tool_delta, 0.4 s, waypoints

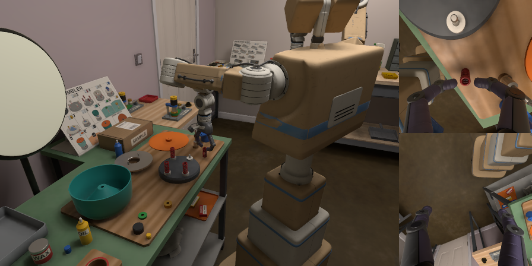R 484 339 1323, 0 100 0, -80 0 -60, 126, tips 0 -74 146, 0 74 147. L 16 592 1022, 0 100 0, -64 0 77, 28, tips 0 23 130, 0 -22 130. Base. Camera 1495, -1 45 90, 100 1 0

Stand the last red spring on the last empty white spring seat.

R500500500500500500500 L501500519500500500490t500494500i500504500
